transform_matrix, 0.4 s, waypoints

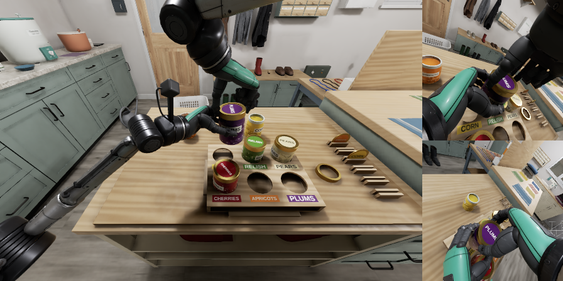R 510 -56 246, 3 -2 -100, 43 -90 3, 64, tips 25 7 124, 22 87 125, 4 86 125, -10 43 56, -22 42 51. L 507 -53 199, 1 -93 -37, -100 -1 -2, 65, tips 18 -9 125, 20 -90 125, 4 -90 125, -14 -88 122, -28 -85 109. Base. Head 0 30. Camera 180 0 433, 75 0 -67, 0 -100 0
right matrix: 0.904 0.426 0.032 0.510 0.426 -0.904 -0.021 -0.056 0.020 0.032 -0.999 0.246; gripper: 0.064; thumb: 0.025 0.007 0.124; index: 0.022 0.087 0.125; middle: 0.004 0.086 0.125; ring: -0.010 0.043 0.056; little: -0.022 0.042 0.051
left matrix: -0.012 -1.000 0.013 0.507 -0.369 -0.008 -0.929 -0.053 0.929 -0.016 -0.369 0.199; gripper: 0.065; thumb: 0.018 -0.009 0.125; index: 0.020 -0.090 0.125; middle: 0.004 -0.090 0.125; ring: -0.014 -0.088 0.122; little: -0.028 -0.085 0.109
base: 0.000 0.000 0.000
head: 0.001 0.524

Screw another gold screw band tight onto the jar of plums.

right matrix: 0.813 0.581 0.040 0.509 0.582 -0.813 -0.023 -0.054 0.020 0.042 -0.999 0.248; gripper: 0.050; thumb: 0.016 0.028 0.122; index: 0.022 0.074 0.124; middle: 0.006 0.077 0.124
left matrix: -0.011 -1.000 0.012 0.507 -0.369 -0.007 -0.929 -0.054 0.929 -0.015 -0.369 0.200; gripper: 0.051; thumb: 0.019 -0.041 0.119; index: 0.020 -0.071 0.124; middle: 0.004 -0.080 0.124; ring: -0.013 -0.085 0.122; little: -0.027 -0.085 0.109
